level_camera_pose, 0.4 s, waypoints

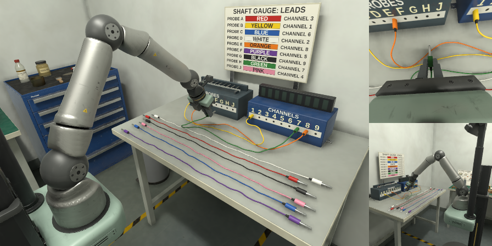R 76 474 958, 35 87 36, 72 0 -70, 13. Base. Camera 557, -4 47 88, 100 7 0
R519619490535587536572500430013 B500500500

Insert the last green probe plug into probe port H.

R532621503535586536572500430000
